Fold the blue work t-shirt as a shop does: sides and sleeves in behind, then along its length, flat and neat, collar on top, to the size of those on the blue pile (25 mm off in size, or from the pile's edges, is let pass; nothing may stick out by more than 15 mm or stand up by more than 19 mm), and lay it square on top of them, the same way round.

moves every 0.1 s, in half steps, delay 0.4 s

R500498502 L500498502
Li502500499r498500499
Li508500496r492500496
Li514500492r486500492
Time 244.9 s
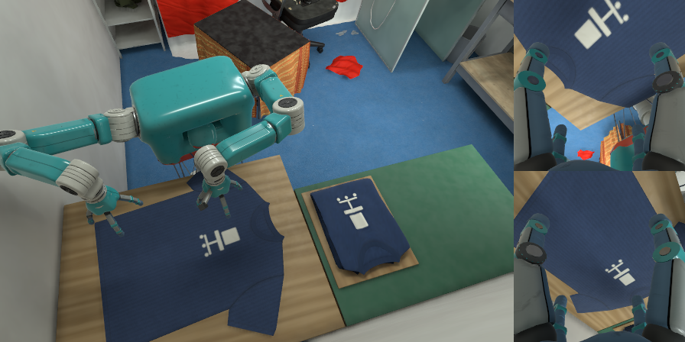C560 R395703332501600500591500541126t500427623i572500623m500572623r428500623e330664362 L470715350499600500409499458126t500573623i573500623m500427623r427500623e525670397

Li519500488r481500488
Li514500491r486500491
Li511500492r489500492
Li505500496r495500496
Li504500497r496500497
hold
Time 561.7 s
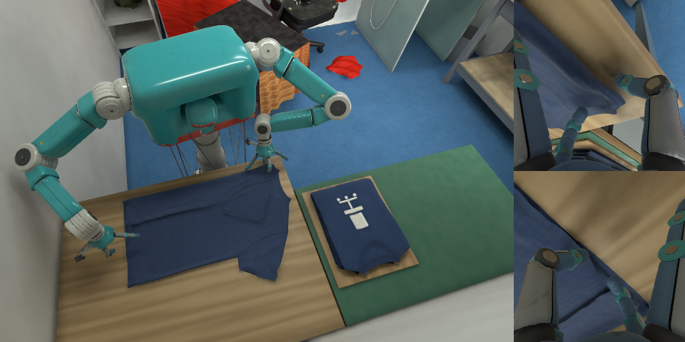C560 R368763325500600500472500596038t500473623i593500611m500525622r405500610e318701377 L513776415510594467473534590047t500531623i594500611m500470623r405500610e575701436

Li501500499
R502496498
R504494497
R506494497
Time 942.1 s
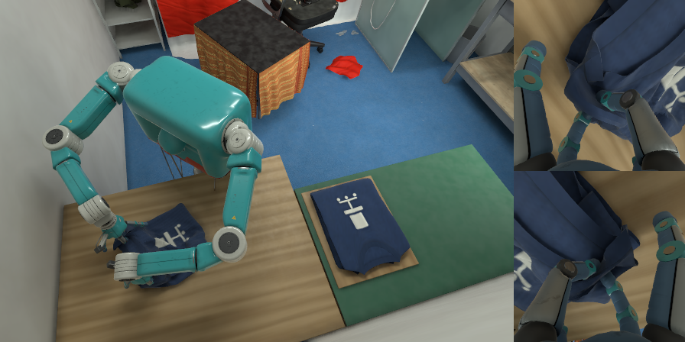C560 R380759330508599489443514581002t500493623i575500622m500508621r416500618e335702396 L406759298491599511443485581001t500504621i575500622m500489620r415500617e482704307

R536462525 L534460525
R536462525 L536460527
R538464525498500500500 L536462527502500500500
R540466526 L536464527
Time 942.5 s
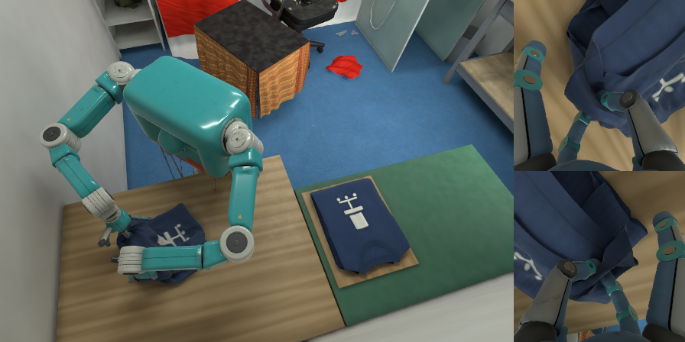C560 R385753333508599488443515581002t500493623i575500622m500508621r416500618e334699395 L411753302491599512442485580001t500504621i575500622m500489620r415500617e487701306

R538466527498500498500 L537464529502500500500
R538468527 L537466529
R538468527 L537468529
R538470527 L539470529502500500500
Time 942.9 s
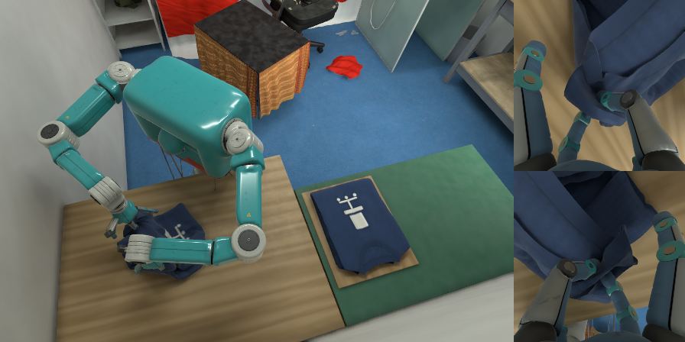C560 R393746338509599487443516580002t500493623i575500622m500508621r416500618e335695395 L418746307491599512442484580001t500504621i575500622m500489620r415500617e495697306

R538472527 L539470529
R541472528 L539472531
R541472528 L539474531
R541474528 L541474530
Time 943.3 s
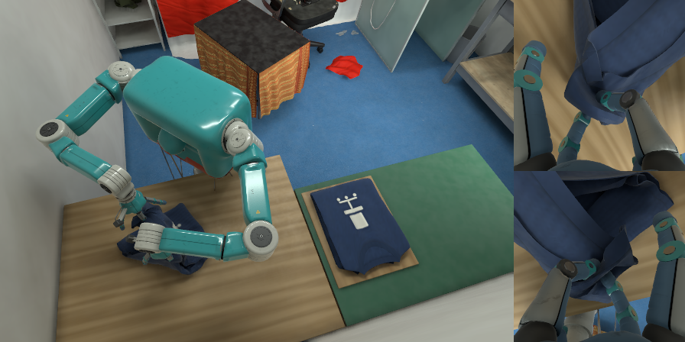C560 R402739344510599486443517580002t500493623i575500622m500508621r416500618e337691393 L426739314491599513442484580001t500504621i575500622m500489620r415500617e503693306

R543474530 L541474530
R543476530 L541474530
R543476530 L541476530
R539478531 L541480530
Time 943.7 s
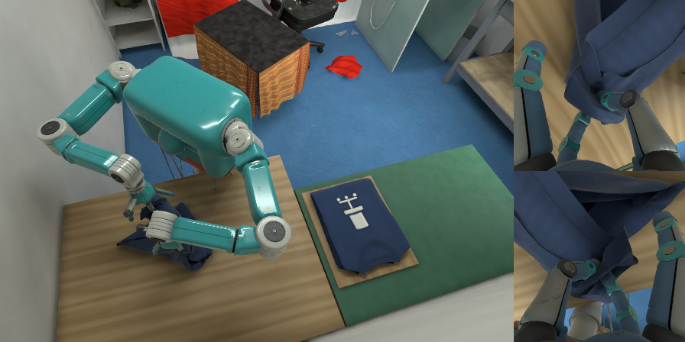C560 R410733350510599486443517580002t500493623i575500622m500508621r416500618e341688391 L434733320490599514442483580001t500504621i575500622m500489620r415500617e511689308

R537480529500502500500 L539482529
R534484525 L534482523
R529486520 L529484520
R523488517 L523488517
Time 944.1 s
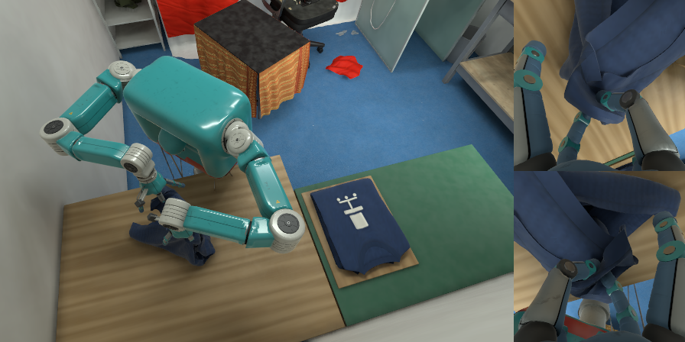C560 R419728356510599486443517580002t500493623i575500622m500508621r416500618e347684389 L443728326490599513442484580001t500504621i575500622m500489620r415500617e519685311

R518490513 L518492513
R512494510 L512494510
R507496507 L507494505
L505496503
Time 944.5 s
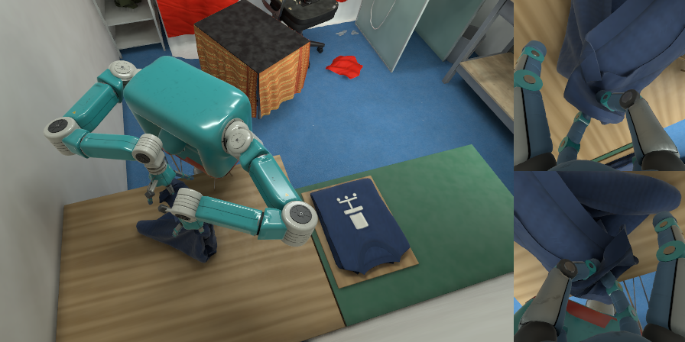C560 R427725362509599486443517581002t500493623i575500622m500508621r416500618e352682387 L451725332490599513442484580001t500504621i575500622m500489620r415500617e527681315

hold
hold
hold
hold
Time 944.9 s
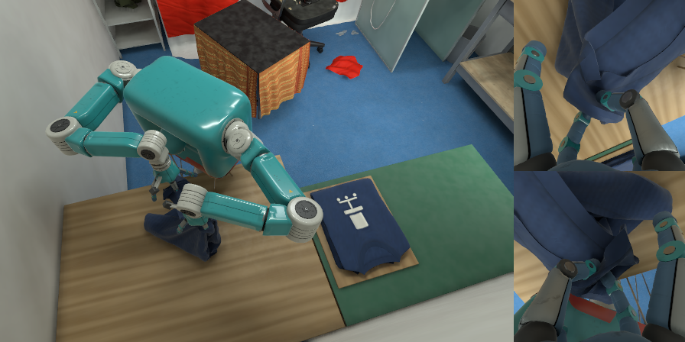C560 R430724364510599486443517581002t500493623i575500622m500508621r416500618e354681386 L453724334490599513442484580001t500504621i575500622m500489620r415500617e530680317

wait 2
R500498500 L498498500
R498498498 L495498497
R491500495 L493500495
R487502492 L489502492
R484504490 L484504488
